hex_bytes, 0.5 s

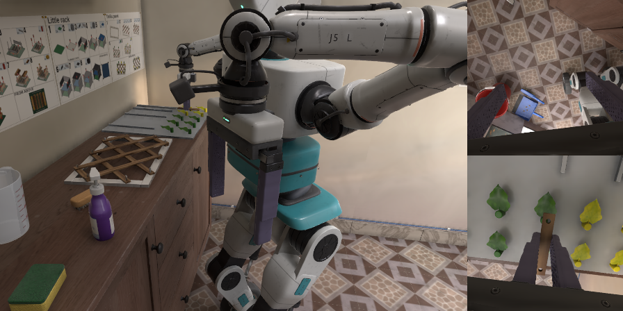R -207 451 1511, 0 100 1, 14 -1 99, 17. L 17 292 429, 0 100 0, -50 0 87, 128. Base. Camera 529, 2 42 91, 100 -4 0

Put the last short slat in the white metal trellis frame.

8112487808097F85FBFFF800800800800800800000800800800
